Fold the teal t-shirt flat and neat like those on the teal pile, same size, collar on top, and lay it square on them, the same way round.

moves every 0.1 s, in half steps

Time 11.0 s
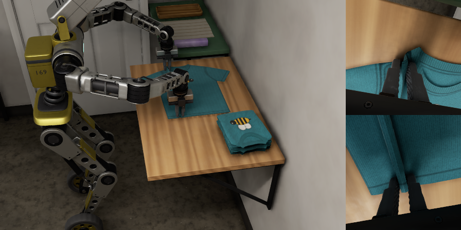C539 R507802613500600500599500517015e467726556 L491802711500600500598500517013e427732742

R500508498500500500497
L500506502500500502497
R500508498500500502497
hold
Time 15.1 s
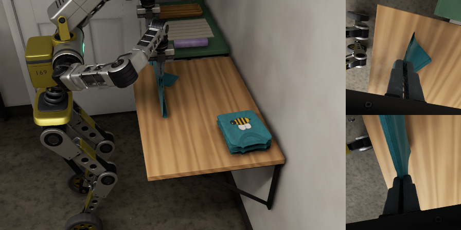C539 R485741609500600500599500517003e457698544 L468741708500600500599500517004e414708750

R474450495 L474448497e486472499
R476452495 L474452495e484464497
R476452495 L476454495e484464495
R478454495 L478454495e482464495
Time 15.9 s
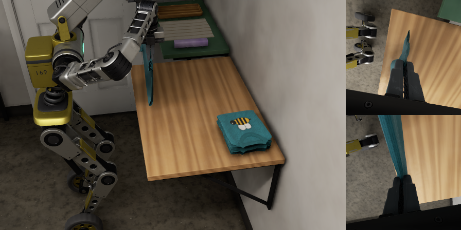C539 R476722607500600500599500517003e452689543 L459722706500600500598500517004e406693748

R486466497e480470501 L486466497e484470491
R488468498e484476501 L488470498e484472489
R490472498e488482502 L490472498e486476491
R492476500e488482502 L490474498e490480492
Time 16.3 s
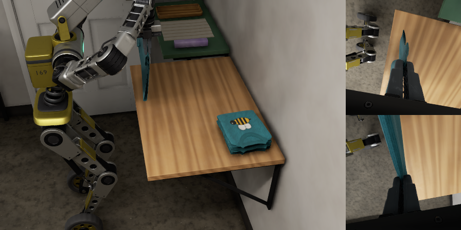C539 R473714606500600500599500517003e448684543 L456714706500600500598500517004e403687746

R494484500 L494484500
hold
hold
hold
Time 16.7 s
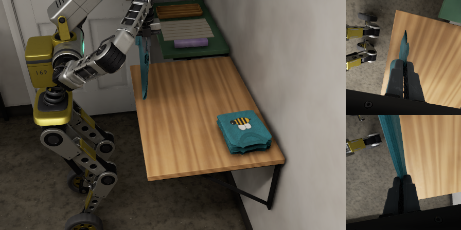C539 R473713606500600500599500517003e447682544 L456713706500600500599500517004e402686746

hold
hold
hold
hold
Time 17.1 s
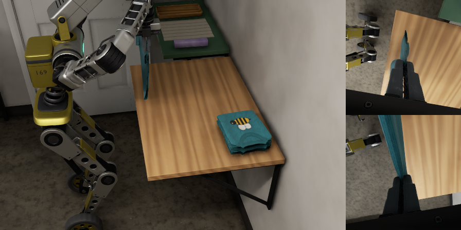C539 R473713606500600500599500517003e447682544 L456713706500600500599500517004e402686746

hold
hold
hold
hold
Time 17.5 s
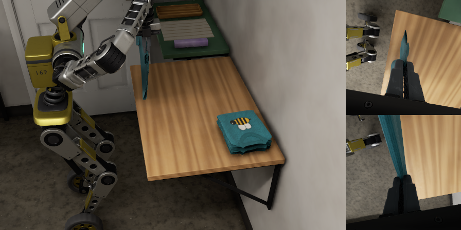C539 R473713606500600500599500517003e447682544 L456713706500600500599500517004e402686746

hold
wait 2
R512506502 L512506502
R526510505 L524510505
R534516505 L534516505
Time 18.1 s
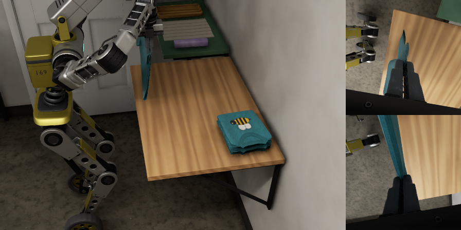C539 R477714607500600500599500517003e448683545 L459714706500600500598500517004e404686745

R536518505 L536518505
R538522507 L538522507
R542526508 L540526508
R546530508 L544530508e520504491
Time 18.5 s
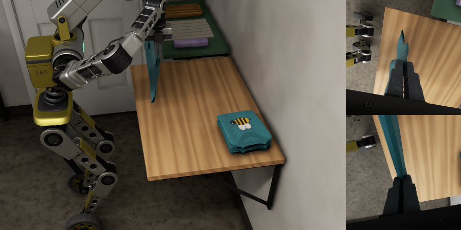C539 R485720609500600500599501517003e452686548 L468720708500600500599500517004e409688744

R546534508 L546532508
R546536508 L546534508
R548538508 L546540508
R548542510 L548542510
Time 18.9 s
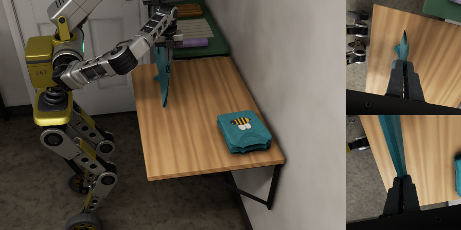C539 R495727610500600500599500517003e456689552 L477727709500600500599500517004e415690741

R548544508e515514521 L548542510
R548544508 L546544508
R546544508 L544544508
R546544508 L544544508e527512485
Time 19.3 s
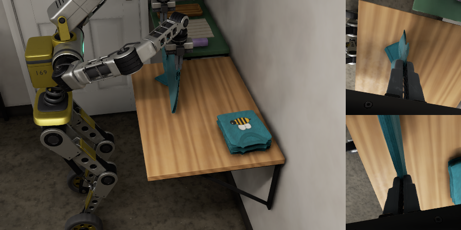C539 R506738612499600500599501517003e460694557 L488738711500600500599500517004e422694739

R544544508 L544544508
R542544508 L540544506
R540542508 L538544507
R536538507 L536540507
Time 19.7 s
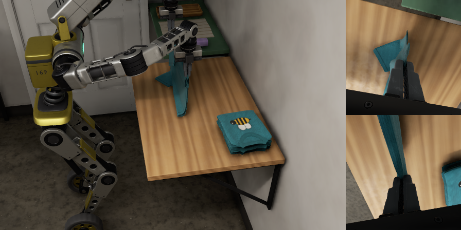C539 R515748614499600500599501517003e464699563 L497748713500600500598501517004e428698735

R534536505 L532536505
R530534503 L530532505
R528532505 L526530505
R524528505 L522528505
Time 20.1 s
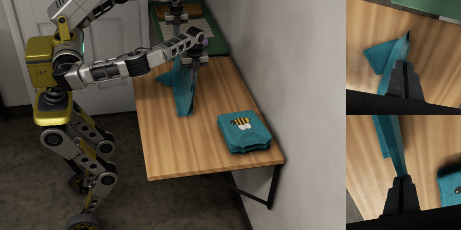C539 R522755615500600500599501517003e467704568 L504755714500600500599500517004e433703731

R520522505 L520522503
R512512500 L512512502
hold
L498500500
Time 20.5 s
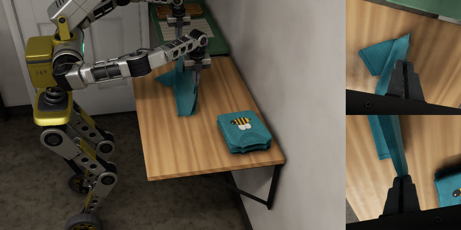C539 R524758615500600500599500517003e468706571 L506757714500600500599500517004e435705730

hold
hold
hold
hold
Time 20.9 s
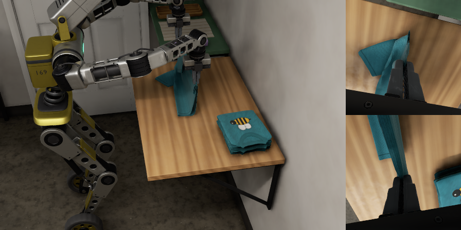C539 R524757615500600500599500517003e468706570 L506757714500600500599500517004e435705730

hold
hold
hold
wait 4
R498500500 L498500500 B501500500
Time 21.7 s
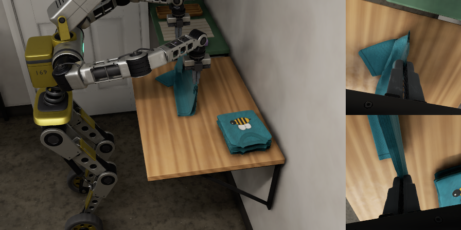C539 R524757615500600500599500517003e468706570 L506757714500600500599500517004e435705730

R494500500 L496500500 B502500500
R494500500 L494500500 B503500500
R492500500 L490500498 B504500500
R488500498 L488500498 B506500500
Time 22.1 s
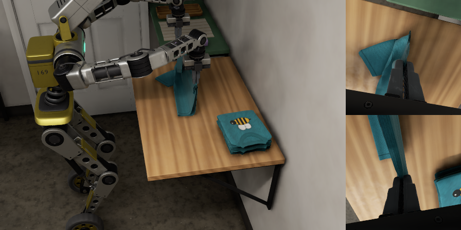C539 R524757615500600500599500517003e469705569 L505758714500600500598500517004e435704731

R486500497 L488500498e490490508 B507500500
R486500497 L486500497 B508500500
R482500497 L482498497 B509500500
R480498495 L480500497 B510500500
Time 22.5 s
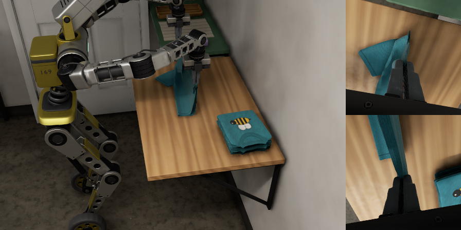C539 R524758615500600500599500517003e472705566 L505757714500600500598500517004e436703734

R478500495 L478500497 B511500500
R476500495 L476500495 B511500500
R476500495 L474500495 B512500500
R474500495 L472500495 B513500500
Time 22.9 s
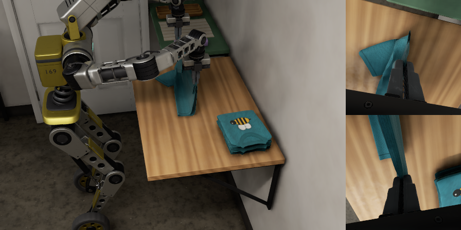C539 R524757615500600500599500517003e475704562 L505757714500600500598500517004e437702739

R472500495 L474500495 B514500500
R470500495 L472500497 B515500500
R470500495 L470498495 B515500500
R470500495 L468500495 B515500500
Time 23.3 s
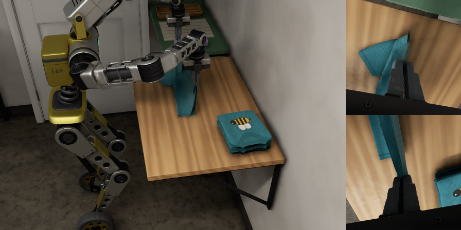C539 R524758615500600500599500517003e480703558 L505757714500600500598500517004e439702744

R468500495e489490480 L468500495e477492513 B516500499
R468500493 L468500495 B517500499
R468500493 L466500495 B517500500
R466500495 L466500495 B516500500
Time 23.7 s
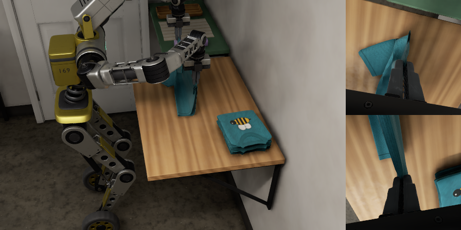C539 R524758615500600500599500517003e485701555 L505758714500600500599500517004e442701749

R466498495 L466500495 B516500500
R466498493 L466500495 B517500500
R468500495 L468500495 B517500500
R468502495 L468500495 B516500500
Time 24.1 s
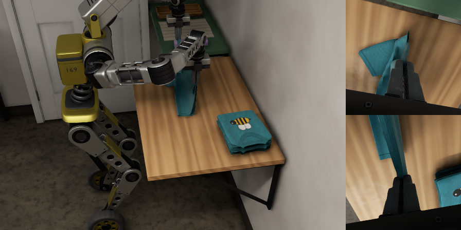C539 R524758615500600500599500517003e490701552 L505758714500600500599500517004e445701753

R468500495 L468500495 B516500500
R468498493 L468500495 B516500500
R470500495 L470500495e480494509 B515500500
R472500495 L470500495 B514500500
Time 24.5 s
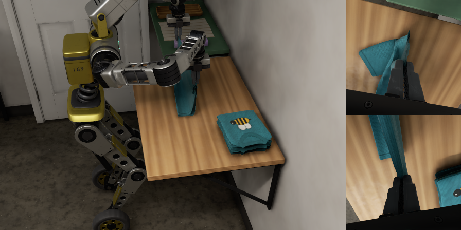C539 R524758615500600500599500517003e494700549 L505757714500600500599500517004e447701757

R472500495 L470498495 B514500500
R474500495 L474500495 B514500500
R476500495 L476500495 B513500500
R476500495 L476500495 B512500500
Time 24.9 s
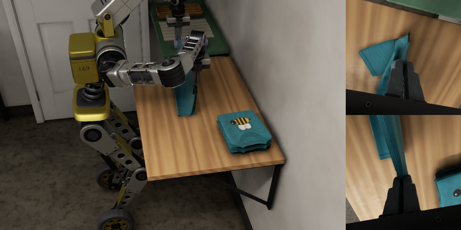C539 R524758615500600500599500517003e499700547 L505758714500600500599500517004e449702760

R476498497 L478500497 B511500500
R480500497e492492494 L480500497 B510500500
R482500495 L482500497 B509500500
R484500495 L484500497 B508500500
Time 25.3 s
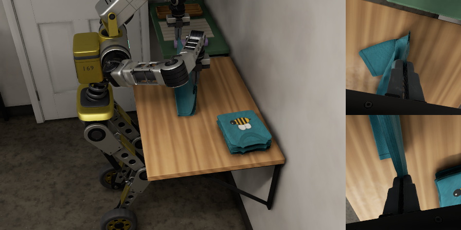C539 R524757615500600500599500517003e502699546 L505758714500600500599500517004e451702762

R486500497 L486498497 B506500500
R488500500 L488500498 B505500500
R490498498 L490500500 B505500500
R494500498 L494500500 B504500500
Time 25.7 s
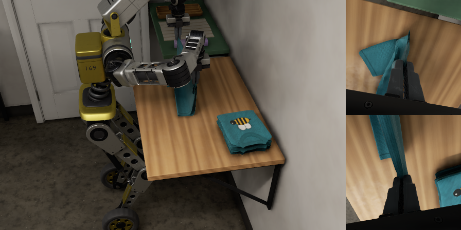C539 R524757615500600500599500517003e503699546 L505757714500600500599500517004e452703763

L496500500
R496500500 B501500500
hold
hold
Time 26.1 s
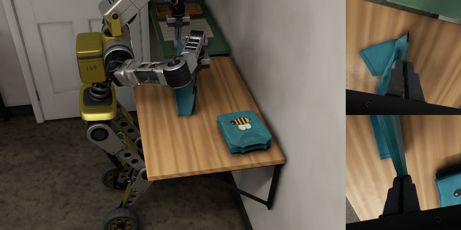C539 R523757615500600500599500517003e504699546 L505757714500600500599500517004e452703764

hold
hold
hold
hold
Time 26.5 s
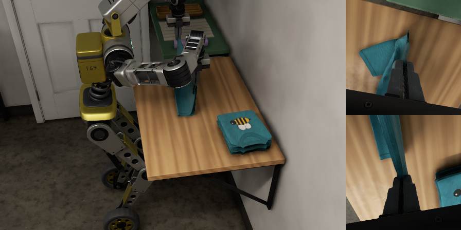C539 R523757615500600500599500517003e504699546 L505757714500600500599500517004e452703764

hold
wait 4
R510504502 L510504502
R522508505 L522508505
R530512505 L530512505
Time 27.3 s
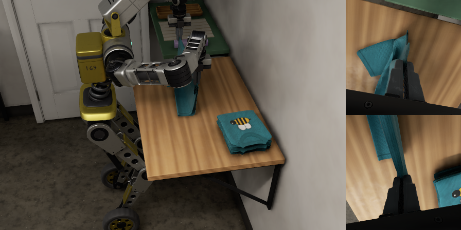C539 R526758616500600500599500517003e505700547 L507758715500600500599500517004e454703763

R534512505 L532514505
R538516505 L534516505
R540518508 L538518507
R542522508 L540522508
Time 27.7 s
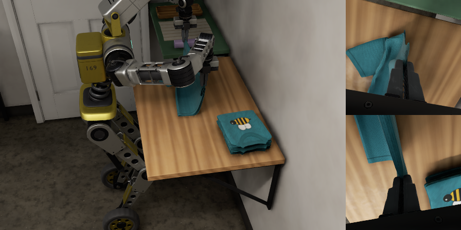C539 R534762617499600500599501517003e508702550 L515762716500600500599500517004e459704761

R544524508 L542524508
R544528508 L542528508
R546530508 L544530508e529504485
R546534508 L544534508e531506483
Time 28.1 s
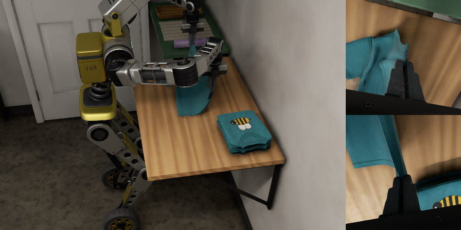C539 R544768619499600500599501517003e512705555 L525768718500600500599501517004e466705758

R546536508 L544536508e531510483
R546538508 L542538508
R546538508 L542538508
R544540508 L540540508
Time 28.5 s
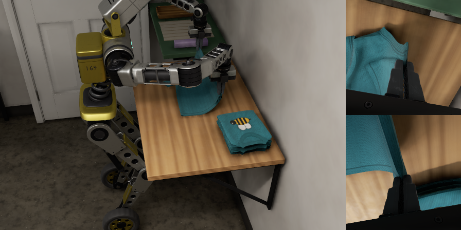C539 R553775620499600500599501517003e515710561 L533775719499600500599501517004e472709754

R542542508 L540540508
R540542508e513518531 L538540507
R538540507 L536540505
R536538507 L534538505
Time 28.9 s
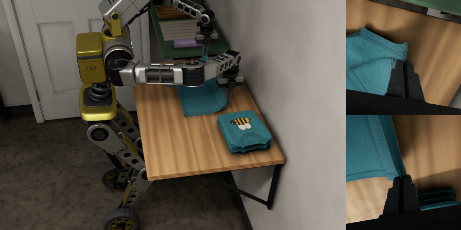C539 R563786622499600500599501517003e519715568 L542786721499600500599501517004e479714750

R534536505 L532536505
R532534505 L530534505
R530532505 L528532505
R528530505 L526530505
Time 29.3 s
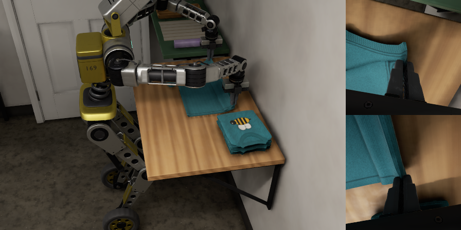C539 R570793623500600500599501517003e521721574 L549793722500600500599500517004e484719745

R526526505 L524526505e519512479
R524522505 L524522505
R520518503 L520516505
R512510502 L510510502
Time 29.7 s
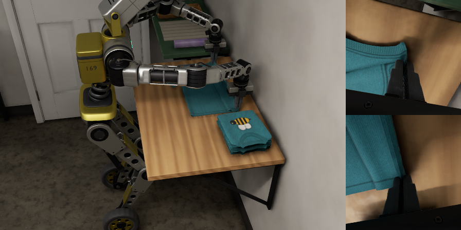C539 R575799624500600500599501517003e521726580 L554799723500600500599500517004e488722741

R504502500
hold
L500500500
hold
hold
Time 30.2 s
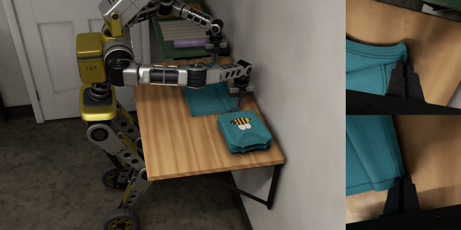C539 R576799624500600500599500517003e522726581 L555799723500600500599500517004e488722741

R502500500 L502500500
R502502500 L504502500
R502502502 L506502500
R504502502 L506502502
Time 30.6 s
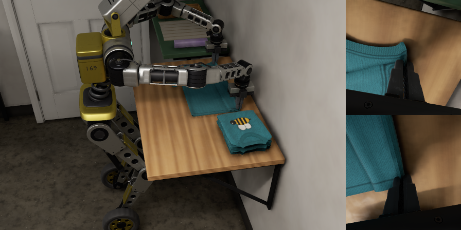C539 R576799624500600500599500517003e522726581 L556799723500600500599500517004e489723740

R504502500 L508502502
R504504500 L508502500
R506504500 L508502500
L508502502
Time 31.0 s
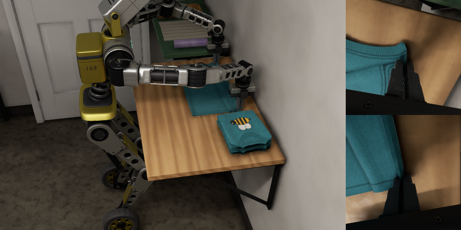C539 R577800625500600500599500517003e522727582 L557800723500600500599500517004e490724739

R504502500 L508502502
R506502500 L506502502
L506502500
R502502502 L504502500
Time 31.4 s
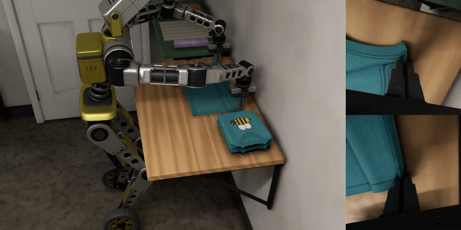C539 R578800625500600500599500517003e522727583 L559800724500600500599500517004e491725737

hold
hold
hold
R502502500500500500522 L502500502500500500522
hold
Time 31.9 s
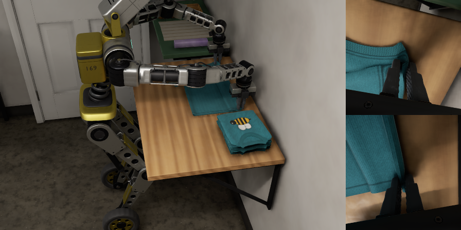C539 R578800625500600500599500517009e522728584 L559800724500600500599500517012e491725737

hold
hold
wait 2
R500496500 L500496500
R502488500 L502488500
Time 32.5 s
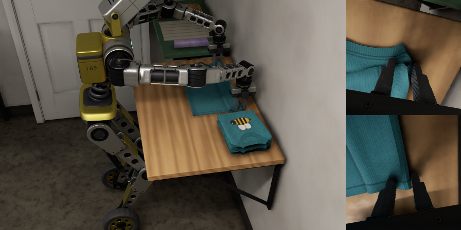C539 R578800625500600500599500517025e522728584 L559800724500600500599500517026e491725737

R502480500 L502480500
R502474500 L502476500
R500472500 L502472500
R498470500 L502468498
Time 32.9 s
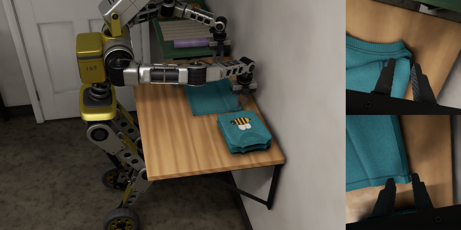C539 R579795625500600500599500517025e522725583 L560795724500600500599500517026e491723737

R496468500 L498468496
R494468498 L494470496
R490470498 L492470496
R486474497 L490472494e492476508
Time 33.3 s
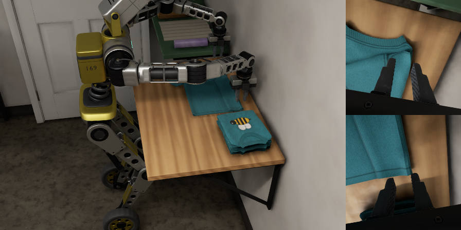C539 R577788625500600500599500517025e521721581 L559788723500600500599500517026e489719739

R486478497 L488478494
R488482498 L488484494
R492490500 L492490494
hold
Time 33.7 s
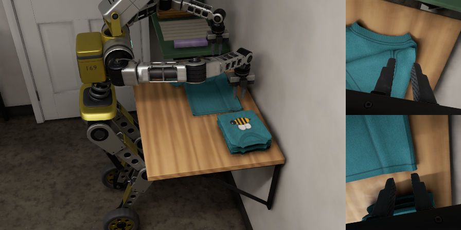C539 R575784624500600500599500517025e521718578 L556784721500600500599500517026e488716740

hold
R500500500
L500500500
R494498498500500500508 L492498496500500500508
R482498497 L476496487
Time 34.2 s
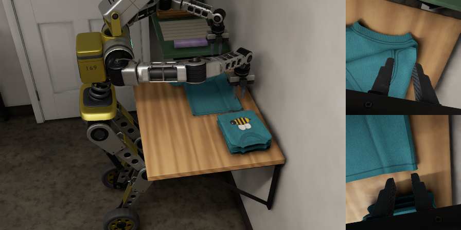C539 R574784624500600500599500517033e521718577 L556784721500600500599500517034e488715741

R472496495 L463494483
R464496495 L455494478
R460496492 L449494472
R458496492 L445494470e473480523
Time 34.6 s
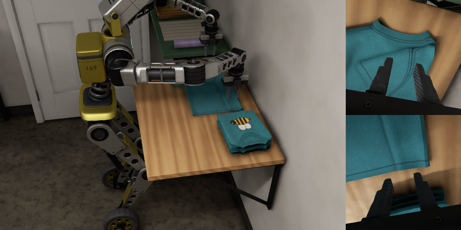C539 R568783623500600500599500517033e519715570 L547783717500600500599500517034e482713747

R452498492 L439496468e473478521
R448500492 L433498465
R448500492e487486467 L429498463
R446500492e487486469 L427500463
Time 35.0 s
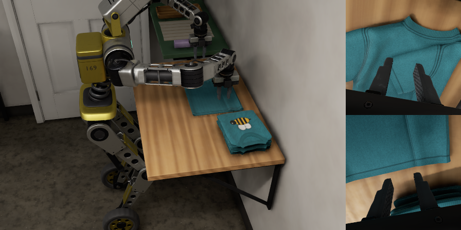C539 R557783621500600500599500517033e517713562 L534782709500600500599500517034e476709751

R444502492e485490467 L427502463
R444504490e485494467 L427504461
R446506490e487498471 L429504461
R446508492e487496473 L429508463
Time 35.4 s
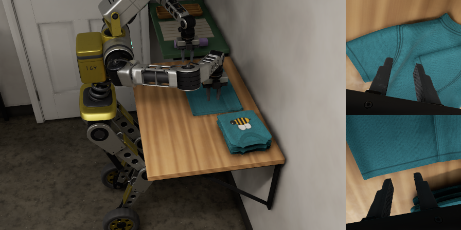C539 R543783619500600500599500517033e514711556 L515782700500600500599500517034e472707754

R448510492 L431512467
R452510492 L437512470
R458512494 L443514472
R462514495 L447518476
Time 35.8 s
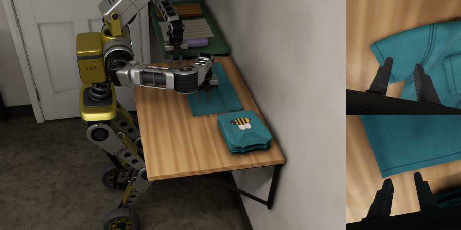C539 R533786617500600500599500517033e511711551 L501785693500600500599500517034e471708755

R468516495 L455520480
R476518495 L463520485
R484516497 L476516489
L490508494
